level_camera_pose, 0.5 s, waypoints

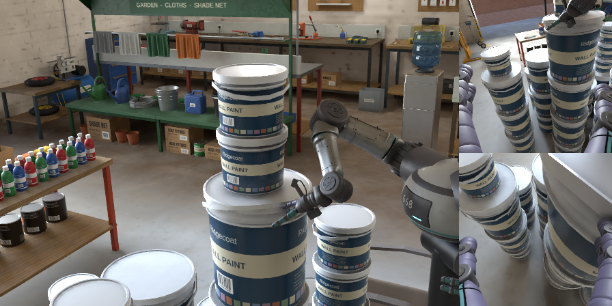R 111 621 1265, -76 57 31, 38 0 92, 83, tips 0 -50 96, 8 49 97, -8 49 97. L 390 545 837, -69 7 72, 72 20 66, 83, tips 0 50 96, 8 -49 97, -8 -49 97. Camera 2056, -1 33 94, 100 4 0
R528655566424557531538500592083t500500500i500500500m500500500 L598636459431507572572520566083t500500500i500500500m500500500

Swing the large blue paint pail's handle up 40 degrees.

R527648568i500501499
